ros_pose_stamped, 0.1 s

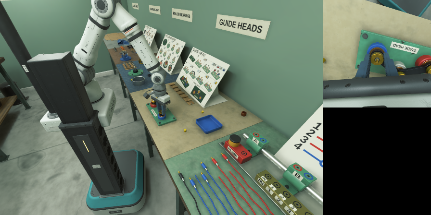R -67 -424 65, 0 0 -100, 79 61 0, 27. Base. Camera -805 -400 637, 80 -3 -59, -8 -99 -6
pose: {position: {x: -0.0671, y: -0.4244, z: 0.0648}, orientation: {x: -0.442, y: -0.897, z: -0.001, w: 0.003}}
gripper: {position: 0.0273}
base: {forward: 0.0000, left: 0.0000, turn_left: 0.000}

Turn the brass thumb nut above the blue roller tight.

pose: {position: {x: -0.0664, y: -0.4250, z: 0.0648}, orientation: {x: -0.646, y: -0.763, z: 0.003, w: 0.002}}
gripper: {position: 0.0169}
